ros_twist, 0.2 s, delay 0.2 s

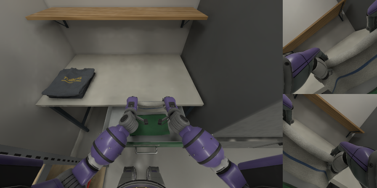R 424 -157 881, 47 0 -89, 89 0 47, 3, tips 18 42 122, 23 61 125, 4 61 125, -12 56 122. L 424 43 882, 46 0 -89, -89 0 -46, 4, tips 16 -44 121, 21 -63 125, 4 -61 125, -13 -59 122. Base. Head 0 52. Camera 78 0 1428, 62 0 -78, 0 -100 0

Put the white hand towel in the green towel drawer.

right_twist: {linear: {x: 0.011, y: -0.001, z: -0.079}, angular: {x: 0.04, y: 0.06, z: -0.01}}
right_gripper: {position: 0.000}
right_thumb: {thumb_x: 0.000, thumb_y: 0.000, thumb_z: 0.000}
right_index: {index_x: 0.000, index_y: 0.000, index_z: 0.000}
right_middle: {middle_x: 0.000, middle_y: 0.000, middle_z: 0.000}
right_ring: {ring_x: 0.000, ring_y: 0.000, ring_z: 0.000}
left_twist: {linear: {x: 0.012, y: 0.002, z: -0.078}, angular: {x: 0.02, y: 0.06, z: 0.00}}
left_gripper: {position: 0.000}
left_thumb: {thumb_x: 0.000, thumb_y: 0.000, thumb_z: 0.000}
left_index: {index_x: 0.000, index_y: 0.000, index_z: 0.000}
left_middle: {middle_x: 0.000, middle_y: 0.000, middle_z: 0.000}
left_ring: {ring_x: 0.000, ring_y: 0.000, ring_z: 0.000}
cmd_vel: {linear: {x: 0.000, y: 0.000}, angular: {z: 0.00}}
head: {pan: 0.00, tilt: 0.00}
